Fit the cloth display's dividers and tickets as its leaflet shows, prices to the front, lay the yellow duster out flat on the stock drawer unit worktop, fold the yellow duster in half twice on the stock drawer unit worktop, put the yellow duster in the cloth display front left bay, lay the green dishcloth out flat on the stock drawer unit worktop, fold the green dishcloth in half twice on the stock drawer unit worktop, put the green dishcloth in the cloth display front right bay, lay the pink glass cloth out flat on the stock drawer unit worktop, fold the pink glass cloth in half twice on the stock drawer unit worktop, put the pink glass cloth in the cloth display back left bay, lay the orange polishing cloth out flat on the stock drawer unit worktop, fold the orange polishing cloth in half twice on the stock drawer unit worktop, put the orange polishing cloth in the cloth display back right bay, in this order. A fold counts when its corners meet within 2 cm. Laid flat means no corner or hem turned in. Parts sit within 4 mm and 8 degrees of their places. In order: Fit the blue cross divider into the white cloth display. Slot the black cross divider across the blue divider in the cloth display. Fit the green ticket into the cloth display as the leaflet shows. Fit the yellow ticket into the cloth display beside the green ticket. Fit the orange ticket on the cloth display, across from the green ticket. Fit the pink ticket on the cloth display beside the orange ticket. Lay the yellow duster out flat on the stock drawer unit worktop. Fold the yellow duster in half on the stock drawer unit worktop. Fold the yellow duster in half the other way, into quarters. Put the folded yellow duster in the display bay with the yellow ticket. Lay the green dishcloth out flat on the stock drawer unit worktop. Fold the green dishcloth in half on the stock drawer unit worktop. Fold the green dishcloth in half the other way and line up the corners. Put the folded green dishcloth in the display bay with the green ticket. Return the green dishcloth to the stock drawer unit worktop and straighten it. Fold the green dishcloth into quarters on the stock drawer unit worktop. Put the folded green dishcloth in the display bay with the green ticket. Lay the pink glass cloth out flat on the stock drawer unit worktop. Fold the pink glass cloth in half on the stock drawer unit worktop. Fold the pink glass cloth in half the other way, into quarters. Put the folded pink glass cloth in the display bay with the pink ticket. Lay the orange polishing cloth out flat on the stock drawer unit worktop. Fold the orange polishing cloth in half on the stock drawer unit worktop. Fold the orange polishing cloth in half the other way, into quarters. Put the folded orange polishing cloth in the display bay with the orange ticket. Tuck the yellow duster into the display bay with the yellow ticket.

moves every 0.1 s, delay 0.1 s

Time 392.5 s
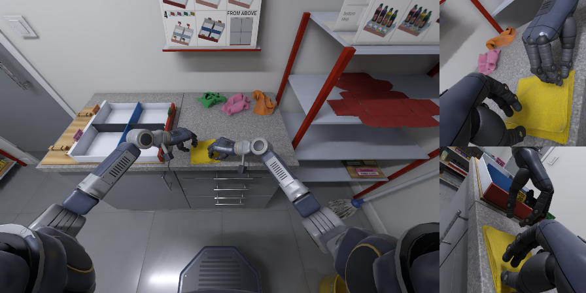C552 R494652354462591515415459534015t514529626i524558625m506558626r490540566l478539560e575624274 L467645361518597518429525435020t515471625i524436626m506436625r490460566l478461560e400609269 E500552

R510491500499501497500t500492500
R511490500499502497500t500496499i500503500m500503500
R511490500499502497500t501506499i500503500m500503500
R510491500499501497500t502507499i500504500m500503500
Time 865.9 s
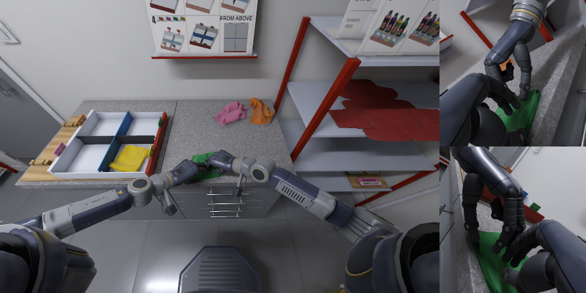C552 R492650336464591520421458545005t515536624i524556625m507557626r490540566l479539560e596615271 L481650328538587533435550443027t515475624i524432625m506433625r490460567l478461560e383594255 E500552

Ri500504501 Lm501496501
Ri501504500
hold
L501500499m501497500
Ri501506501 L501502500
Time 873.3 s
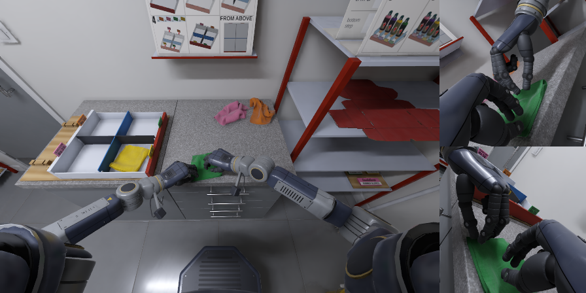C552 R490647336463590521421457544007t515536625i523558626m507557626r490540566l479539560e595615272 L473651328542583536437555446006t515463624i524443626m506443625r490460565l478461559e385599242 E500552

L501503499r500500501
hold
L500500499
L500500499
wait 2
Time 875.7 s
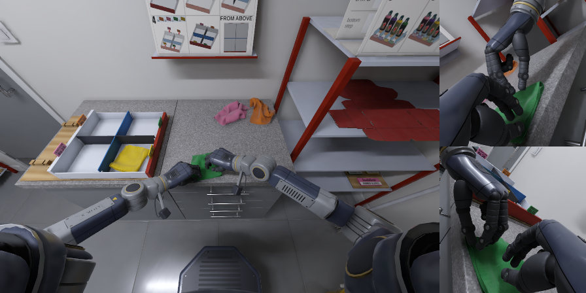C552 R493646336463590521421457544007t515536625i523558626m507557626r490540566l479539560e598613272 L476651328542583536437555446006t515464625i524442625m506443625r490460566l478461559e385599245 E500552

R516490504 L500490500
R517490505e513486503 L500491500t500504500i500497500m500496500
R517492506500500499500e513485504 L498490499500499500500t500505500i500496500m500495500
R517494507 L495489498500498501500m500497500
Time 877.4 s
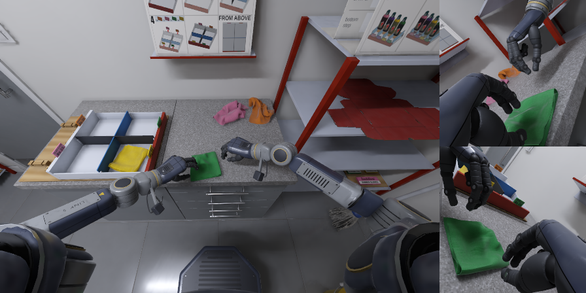C552 R507640344464591520420459544007t515536625i523558626m507557626r490540566l479539560e606603274 L471642329539584537439554442030t515475624i524430625m506430625r490460566l478461559e380589245 E500552

R490499508500497500500 L491499504500497500500 B492501486
R488499510500497500500 L489499506500496500500 B490501484
R487499512501497500500 L488500507501496500500 B488502482
R485499512501496500500 L487500507501496500500 B487502481
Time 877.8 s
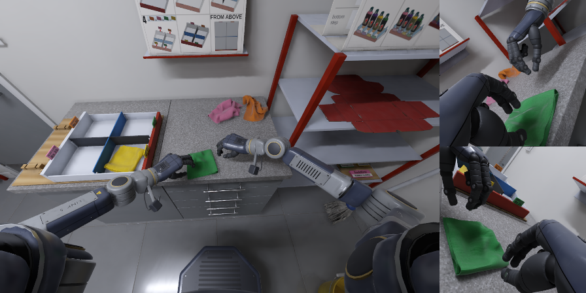C552 R502640349463591518418459540007t515536625i523558626m507557626r490540566l479539560e601603281 L466642332537584539442554439030t515475624i524430625m506430625r490460566l478461559e380590243 E500552

R483499512500496500500e485496521 L487499507500496500500 B487502479
R482499513500496500500e484496521 L486499507500496500500 B486502478
R482500514500496500500e482498519 L485500508500496500500 B485502478
R482500512500496500500e481499518 L484500508500495500500 B485501478
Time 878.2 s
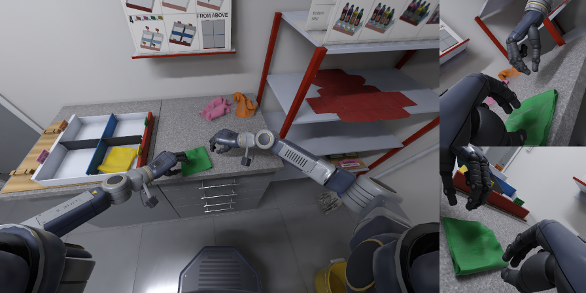C552 R494640355463592515415460535007t515536625i523558626m507557626r490540566l479539560e594602290 L460642335535584541446554436030t515475624i524430625m506430625r490460566l478461559e380590241 E500552

R482499511501496500500e481499517 L485499506500495500500 B486501478
R483499511501496501500e481499515 L486499506500496500500 B486502479
R484499511500496501500 L487499506500496500500 B487502480
R485499510500496500500 L487500505500496500500 B488502482
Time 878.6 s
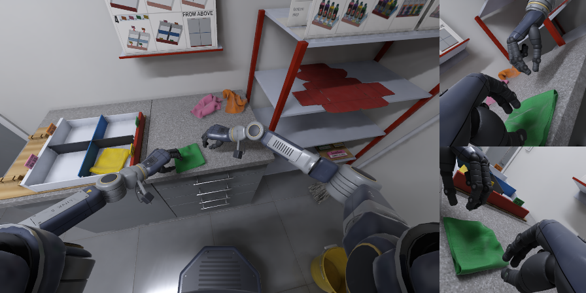C552 R486640361461591513413459529007t515536625i523558626m507557626r490540566l479539560e586601297 L453642339532584543450554432030t515475624i524430625m506430625r490460566l478461559e380589240 E500552

R486499508501497500500 L489500504500497500500 B490502484
R489500506501498500500 L491499503501498500500 B491501486
R491499505500498500500 L493499503501498501500 B493500489
R494499504 L495499502500498501500 B495500492
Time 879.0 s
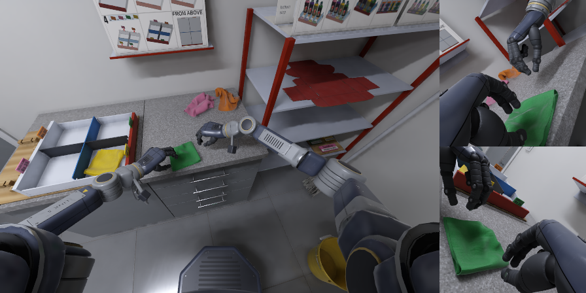C552 R481640364461591511412459525007t515536625i523558626m507557626r490540566l479539560e580600301 L449642341530584545453554431030t515475624i524430625m506430625r490460566l478461559e380590238 E500552

R497499502 B496501494
R499500500 L499500500
hold
hold
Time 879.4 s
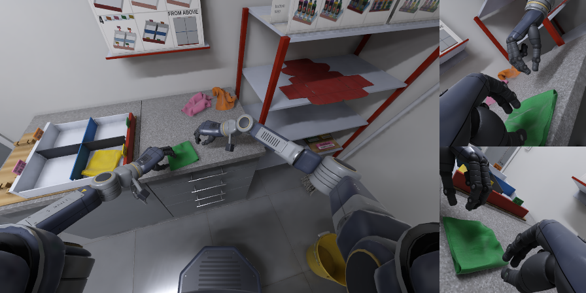C552 R479640365461591511412459525007t515536625i523558626m507557626r490540566l479539560e579600302 L448642341530584545453554430030t515475624i524430625m506430625r490460566l478461559e380589238 E500552

hold
hold
hold
hold
hold
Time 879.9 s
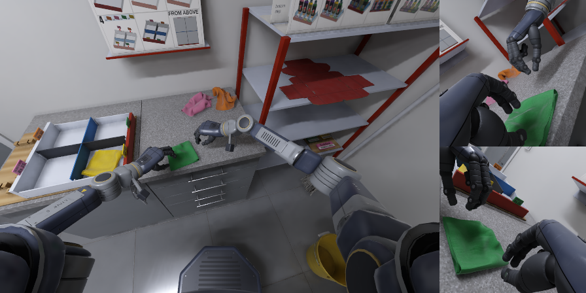C552 R479640365461591511412459525007t515536625i523558626m507557626r490540566l479539560e579600301 L448642341530584545453554430030t515475624i524430625m506430625r490460566l478461559e380589238 E500552

L503502497502497499500t500507500i500494500m500494500
L505504496504494498500t500504500i500497500m500496500
L508505493506492496500t500511500i500489500m500489500
L509506492507490496500t500515500i500486500m500486500
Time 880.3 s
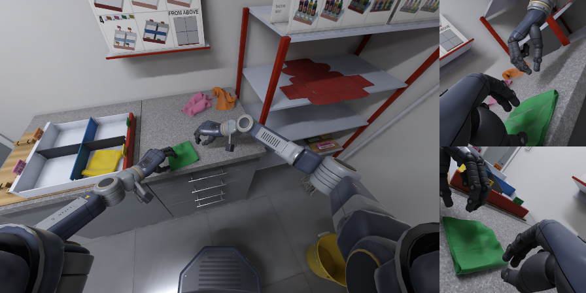C552 R479640364461591511412459525007t515536625i523558626m507557626r490540566l479539560e579600301 L450644340529581552461559430041t514481625i524425625m506425625r490460566l478461559e387599230 E500552

L507503496505493498500
L503500499i500493500
Le496497504
hold
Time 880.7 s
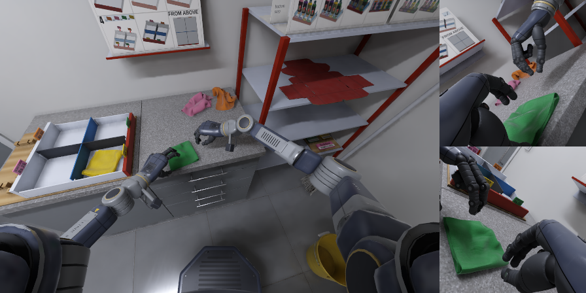C552 R479640365461591511412459525007t515536625i523558626m507557626r490540566l479539560e578600301 L451644339527578557466563430066t514494625i524412625m506413625r490460566l478461559e393606225 E500552

hold
Le497497503
hold
hold
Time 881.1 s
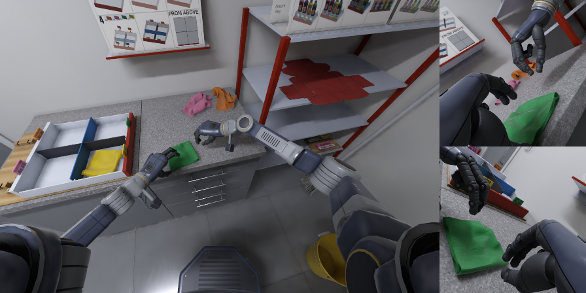C552 R479640365461591511412459525007t515536625i523558626m507557626r490540566l479539560e578600301 L451645339527578557466563430067t514494624i524412626m506413625r490460566l478461559e392605225 E500552

Le497497504
hold
hold
Le496497504
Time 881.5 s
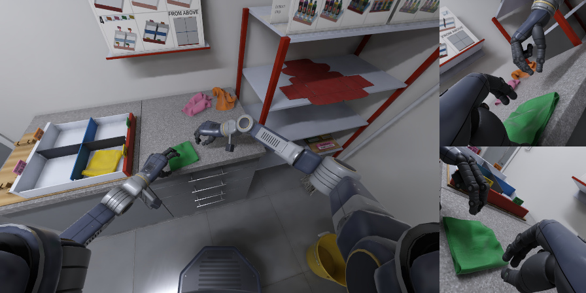C552 R479640365461591511412459525007t515536625i523558626m507557626r490540566l479539560e578600301 L451645339527578557466563430067t514494624i524412626m506413625r490460566l478461559e391604226 E500552

hold
hold
Le495495505
hold
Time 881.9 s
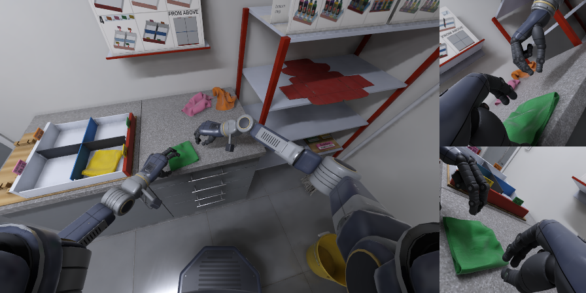C552 R479640365461591511412459525007t515536625i523558626m507557626r490540566l479539560e578600301 L451645339527578557466563430067t514494624i524412626m506413625r490460566l478461559e390604227 E500552

L500500499500500500500e493493508
Le491490510
L501499499e489487513
L501500499t501504500i500496500m500495500e489486515
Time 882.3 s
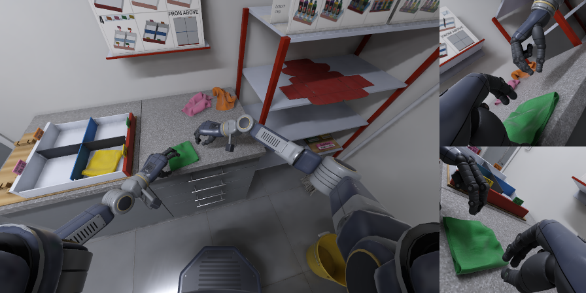C552 R479640365461591511412459525007t515536625i523558626m507557626r490540566l479539560e578600301 L451645339527578557466563430067t514494624i524412626m506413625r490460566l478461559e386598231 E500552

L503505498502497499500t501505500i500494500m500494500e498499507
L505511496504495498500e508512497
L505514496504495498500i500498500e509514498
L503516498503497499500t500501500e505509505
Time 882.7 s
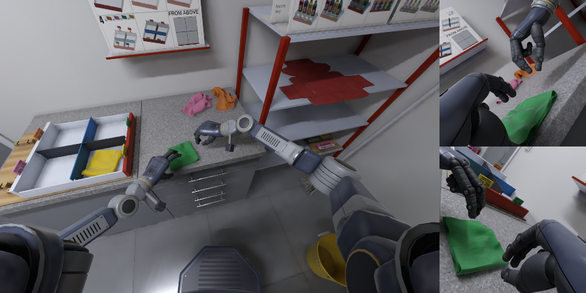C552 R479640365461591511412459525007t515536625i523558626m507557626r490540566l479539560e578600301 L452649339525575562472567431077t515499625i524407626m506407625r490460566l478461559e387600232 E500552

L503517499502498499500
L502518500
L501517499
L501516499
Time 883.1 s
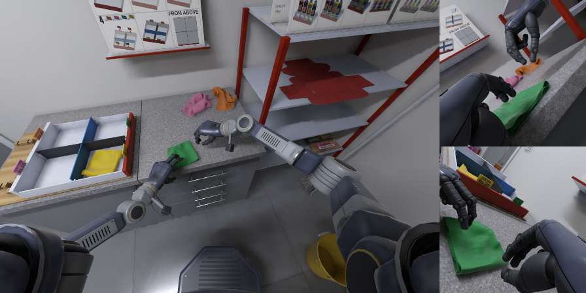C552 R479640365461591511412459525007t515536625i523558626m507557626r490540566l479539560e579600301 L453656339525573563473568432078t515500625i524407626m506407625r490460566l478461559e388602235 E500552

L501513499
L501509499
hold
hold
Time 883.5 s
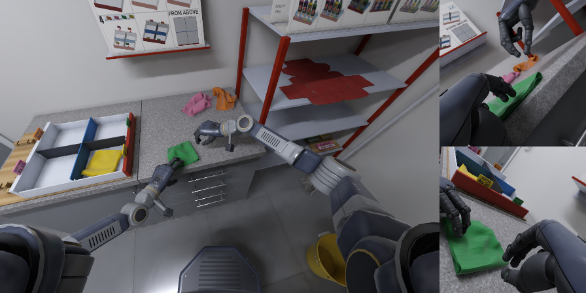C552 R479640365461591511412459525007t515536625i523558626m507557626r490540566l479539560e578600301 L453661339525573563473568432078t515500625i524407626m506407625r490460566l478461559e388603237 E500552

hold
hold
L500501500
L500502501
L501502501
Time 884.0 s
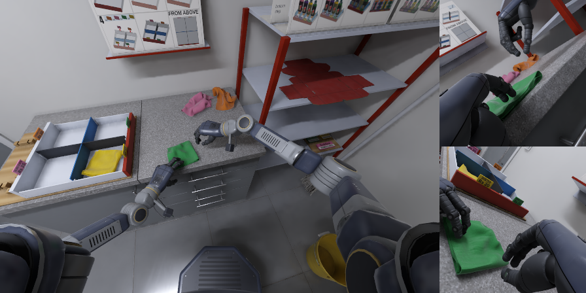C552 R479640365461591511412459525007t515536625i523558626m507557626r490540566l479539560e578600301 L453661339525573563473568432078t515500625i524407626m506407625r490460566l478461559e388604238 E500552

L501502500
hold
L500500499
L500500499
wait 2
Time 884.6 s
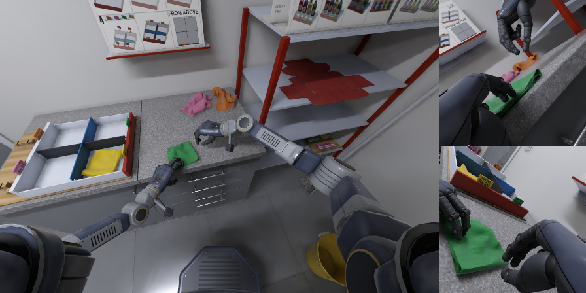C552 R479640365461591511412459525007t515536625i523558626m507557626r490540566l479539560e579600301 L453662339525573563473568432078t515500625i524407626m506407625r490460566l478461559e388604239 E500552

L501500499
L501501499
L501502499
hold
L500501499
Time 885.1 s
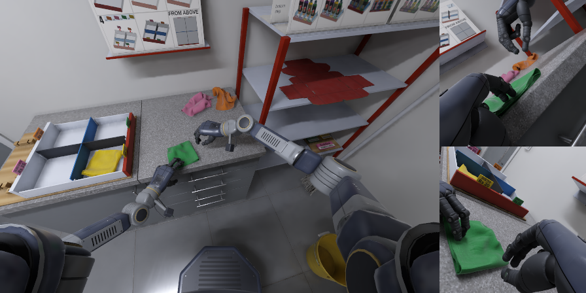C552 R479640365461591511412459525007t515536625i523558626m507557626r490540566l479539560e578600301 L453663339525573563473568432078t515500625i524406625m506407625r490460566l478461559e389604239 E500552

hold
L501500496
L502500493
L503500492i500502500
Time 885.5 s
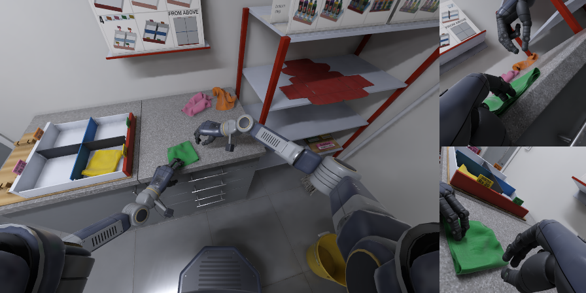C552 R479640365461591511412459525007t515536625i523558626m507557626r490540566l479539560e578600301 L453663338525573563473568432079t515500625i524405625m506406625r490460566l478461559e389604238 E500552

L503500491
L503501491i500503500
L502500491m500501501
L503500491500500500500m500502501
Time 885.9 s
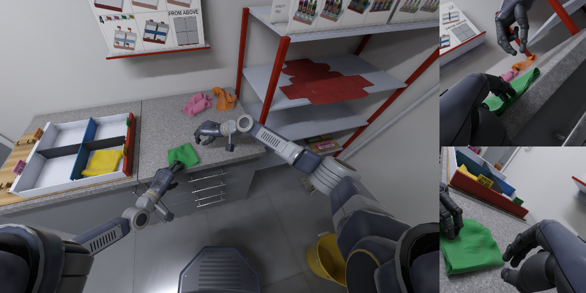C552 R479640365461591511412459525007t515536625i523558626m507557626r490540566l479539560e578600301 L454663335525573564474568432079t515500625i524406625m506406625r490460566l478461559e389604236 E500552

L503501492
L503501492
L502500492
L501500494i500503501m500503500
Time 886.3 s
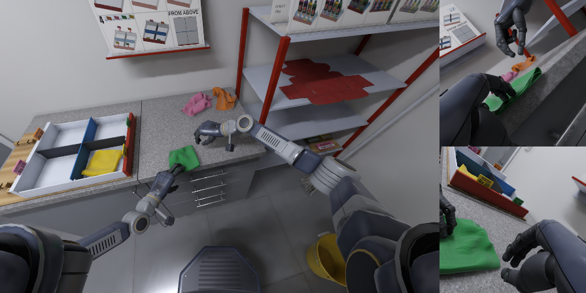C552 R479640365461591511412459525007t515536625i523558626m507557626r490540566l479539560e578600301 L455663332525573564474569432079t515500625i524406625m506406626r490460566l478461559e389604233 E500552

hold
Lm500503499
Li499503500
hold
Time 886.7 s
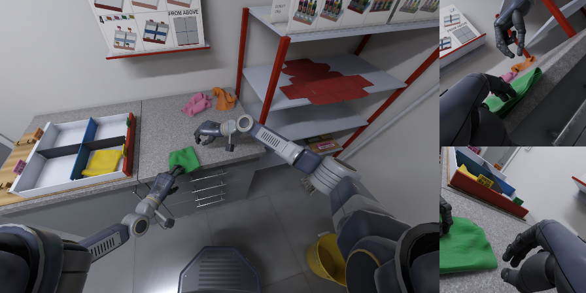C552 R479640365461591511412459525007t515536625i523558626m507557626r490540566l479539560e578600301 L455663331525573564474569432078t515500625i524407626m506407625r490460566l478461559e389604233 E500552

hold
Li500502500
L501500500t500496500i500505500m500505500
L501498502
L501496504t500490500i500506500m500505500
L502495504t500496500i500506500m500505500
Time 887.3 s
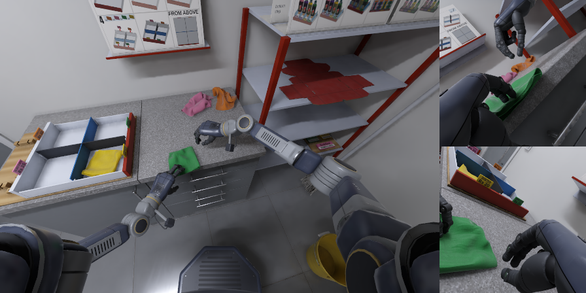C552 R479640365461591511412459525007t515536625i523558626m507557626r490540566l479539560e578600301 L455662332525573564474568432071t515496625i524410625m506410625r490460566l478461559e389604233 E500552

L502495504t500491500i500511500m500511500
L502495503t500499500i500502500m500502500
L503495502t500493500i500503500m500503500r500500499l501500499
L503495502t500497500i500505500m500505500r499500500l501500500
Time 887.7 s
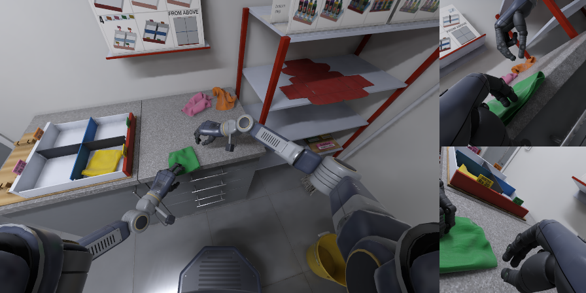C552 R479640365461591511412459525007t515536625i523558626m507557626r490540566l479539560e578600301 L456661333525573563473568432057t515489625i524417625m506417625r490460566l478461559e390605233 E500552

L503494503t500490500i500512500m500512500r500500501
L502494503t500490500i500512500m500512500r500500501l500500501
L502495502t500489500i500512500m500512500
L502495501t500490500i500512500m500512500
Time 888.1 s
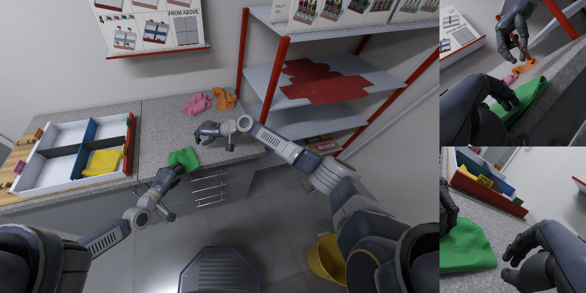C552 R479640365461591511412459525007t515536625i523558626m507557626r490540566l479539560e578600301 L457658335525573563473568432035t515479625i524429625m506429625r490460566l479461560e390605232 E500552

L502495501t500497500i500505500m500505500
L503496501t500496500i500505500m500505500
L503497501t499495500i500505500m500505500
hold
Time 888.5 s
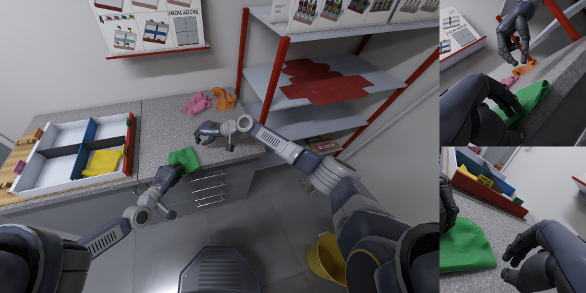C552 R479640365461591511412459525007t515536625i523558626m507557626r490540566l479539560e578600301 L457657336525573563474568432021t515473625i524437625m506437625r490460566l479461560e391606231 E500552

L501498500t500494500i500506500m500505500
Lt500494500i500506500m500505500
Lt500494500i500506500m500505500
L500500499t500493499i500507499m500506499
